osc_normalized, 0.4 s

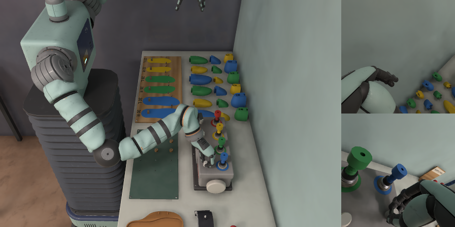R 532 -329 977, 0 0 -100, 71 -70 0, 6, tips 12 30 105, 20 48 105, 5 50 105. L 471 143 1347, 0 0 -100, -100 0 0, 81, tips 13 10 103, 18 -89 104, 3 -90 105. Base. Camera 411 -997 1873, -1 72 -70, 100 1 0

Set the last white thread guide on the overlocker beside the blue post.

[0.000, 0.000, 0.000, 0.000, 0.000, 0.000, 0.68, 0.000, -0.040, 0.001, 0.004, 0.031, 0.004, 0.000, 0.031, 0.000, 0.000, 0.000, 0.000, 0.000, 0.000, 0.000, -1.00, 0.000, 0.000, 0.000, 0.000, 0.000, 0.000, 0.000, 0.000, 0.000, 0.000, 0.000, 0.000]
